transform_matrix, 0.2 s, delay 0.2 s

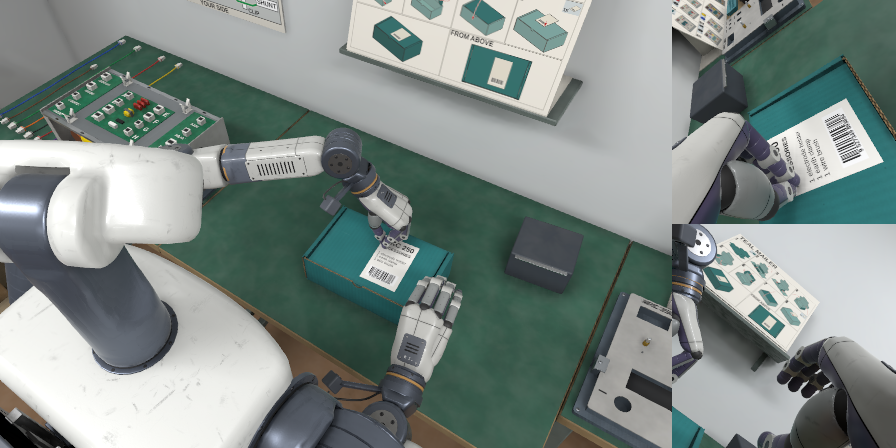R 408 -160 180, 90 6 -43, 42 13 90, 50, tips 15 14 125, 21 79 125, 4 79 126, -13 79 122, -28 82 109. L 536 -4 93, 0 6 -100, -20 98 6, 0, tips 12 -42 124, 20 -47 124, 4 -49 124, -12 -51 121, -27 -53 110. Base. Camera -25 -306 913, 51 39 -77, 55 -83 -5
right matrix: -0.112 0.418 0.902 0.408 0.989 0.133 0.061 -0.160 -0.095 0.899 -0.428 0.180; gripper: 0.050; thumb: 0.015 0.014 0.125; index: 0.021 0.079 0.125; middle: 0.004 0.079 0.126; ring: -0.013 0.079 0.122; little: -0.028 0.082 0.109
left matrix: -0.980 -0.199 -0.005 0.536 -0.199 0.978 0.062 -0.004 -0.008 0.062 -0.998 0.093; gripper: 0.000; thumb: 0.012 -0.042 0.124; index: 0.020 -0.047 0.124; middle: 0.004 -0.049 0.124; ring: -0.012 -0.051 0.121; little: -0.027 -0.053 0.110
base: 0.000 0.000 0.000

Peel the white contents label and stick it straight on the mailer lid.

right matrix: -0.112 0.418 0.901 0.409 0.989 0.133 0.061 -0.160 -0.094 0.899 -0.429 0.180; ring: -0.013 0.080 0.122
left matrix: -0.980 -0.197 -0.013 0.472 -0.198 0.978 0.067 -0.004 -0.001 0.068 -0.998 0.088; thumb: 0.016 -0.058 0.118; index: 0.020 -0.041 0.122; middle: 0.004 -0.046 0.123; little: -0.027 -0.054 0.110
